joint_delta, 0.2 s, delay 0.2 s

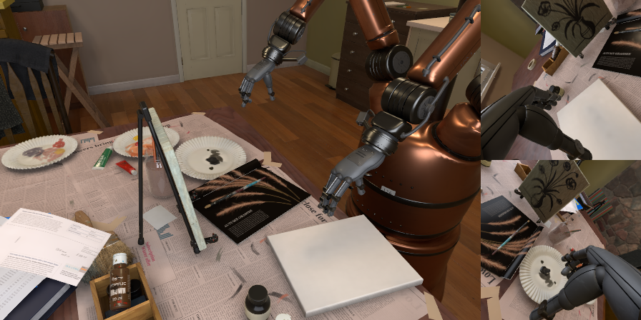R joints 7 14 8 114 -55 22 40, 506 -213 954, 0 0 -100, 100 0 0, 73, tips 13 -10 103, 15 89 104, 4 62 99, -10 66 101. L joints -22 30 -31 105 -5 10 -2, 557 208 902, 0 0 -100, -100 0 0, 81, tips 13 10 103, 18 -89 104, 3 -89 105, -11 -90 102. Torso joints 14. Camera 977 580 1315, -39 -76 -52, -88 47 -1

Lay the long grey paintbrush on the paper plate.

R500500500500499500500487t500500500i497500500m502474463r502467455
